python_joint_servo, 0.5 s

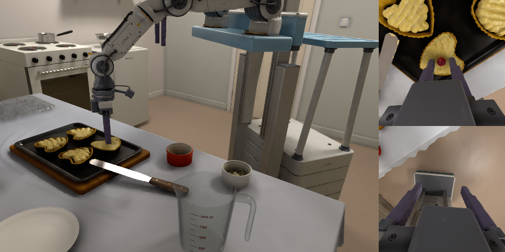R joints -21 16 129 0 35 21, 580 -70 347, 0 0 -100, 0 -100 0, 80. L joints 2 84 52 0 43 -2, 836 200 67, 0 0 -100, -1 -100 0, 30. Torso joints 861. Camera 892 1051 471, -35 -85 -39, -93 36 4
right.servo_j([-0.366, 0.274, 2.250, 0.000, 0.618, 0.365])
right.gripper.move(0.080)
left.servo_j([0.027, 1.473, 0.911, 0.000, 0.759, -0.032])
left.gripper.move(0.030)
torso.move(0.861)

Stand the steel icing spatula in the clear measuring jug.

left.servo_j([0.186, 1.202, 1.311, 0.032, 0.600, -0.439])
left.gripper.move(0.056)
